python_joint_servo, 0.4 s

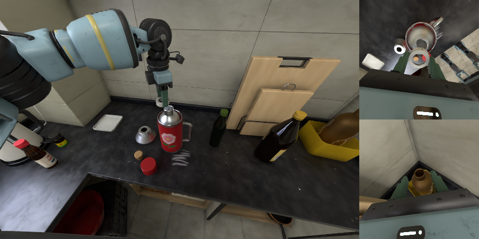R joints 80 73 -36 79 35 -68 -132, 580 -724 316, 56 -62 -55, -73 -68 1, 58. L joints 134 16 -98 70 -72 93 -10, 581 88 308, 0 0 -100, -89 -46 0, 50. Torso joints 418. Base. Head 3 43. Camera 190 4 570, 73 3 -68, 5 -100 0
right.servo_j([1.401, 1.270, -0.623, 1.382, 0.607, -1.185, -2.302])
right.gripper.move(0.058)
left.servo_j([2.336, 0.279, -1.716, 1.216, -1.264, 1.626, -0.174])
left.gripper.move(0.050)
torso.move(0.418)
base.move(0.000, 0.000, 0.000)
head.move(0.046, 0.752)

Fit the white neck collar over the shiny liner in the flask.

right.servo_j([1.401, 1.271, -0.623, 1.383, 0.607, -1.186, -2.302])
left.servo_j([2.288, 0.230, -1.729, 1.179, -1.292, 1.584, -0.168])
left.gripper.move(0.040)
head.move(0.044, 0.751)
